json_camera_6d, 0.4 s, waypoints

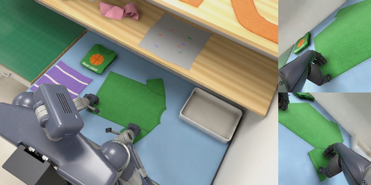R -55 244 1485, -6 51 86, 39 -78 49, 41, tips 15 19 125, 21 75 125, 4 75 125, -12 75 122, -28 77 110. L -278 88 1575, -5 51 86, -39 78 -49, 41, tips 15 -19 124, 21 -74 125, 4 -75 125, -12 -75 122, -28 -77 109. Base. Camera 2224, 6 -51 -86
{"right": {"position": [-0.055, 0.244, 1.485], "rotation": [-0.918, -0.364, 0.155, 0.391, -0.777, 0.493], "gripper": 0.041, "thumb": [0.015, 0.019, 0.125], "index": [0.021, 0.075, 0.125], "middle": [0.004, 0.075, 0.125], "ring": [-0.012, 0.075, 0.122], "little": [-0.028, 0.077, 0.110]}, "left": {"position": [-0.278, 0.088, 1.575], "rotation": [0.919, 0.359, -0.163, -0.391, 0.780, -0.488], "gripper": 0.041, "thumb": [0.015, -0.019, 0.124], "index": [0.021, -0.074, 0.125], "middle": [0.004, -0.075, 0.125], "ring": [-0.012, -0.075, 0.122], "little": [-0.028, -0.077, 0.109]}, "base": [0.000, 0.000, 0.000]}

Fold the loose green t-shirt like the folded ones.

{"right": {"position": [-0.055, 0.246, 1.488], "rotation": [-0.918, -0.365, 0.155, 0.392, -0.777, 0.493], "gripper": 0.041, "thumb": [0.015, 0.019, 0.125], "index": [0.021, 0.074, 0.125], "middle": [0.004, 0.076, 0.125], "ring": [-0.012, 0.075, 0.122], "little": [-0.028, 0.077, 0.110]}, "left": {"position": [-0.278, 0.089, 1.577], "rotation": [0.919, 0.359, -0.163, -0.391, 0.779, -0.490], "gripper": 0.041, "thumb": [0.015, -0.019, 0.125], "index": [0.022, -0.075, 0.126], "middle": [0.003, -0.075, 0.126], "ring": [-0.012, -0.075, 0.122], "little": [-0.028, -0.077, 0.109]}, "base": [0.000, 0.000, 0.000]}
